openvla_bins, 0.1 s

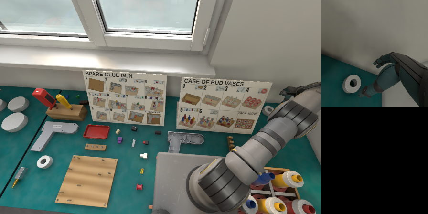R 655 -42 783, 0 54 84, 47 -74 48, 72, tips 13 -3 105, 18 81 106, 3 81 105. Base. Head 4 57. Camera 770, 0 -54 -84

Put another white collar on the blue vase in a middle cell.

128 134 138 128 128 128 227 128 128 128 128 128 128 128 128 128 128 128 128 128 128
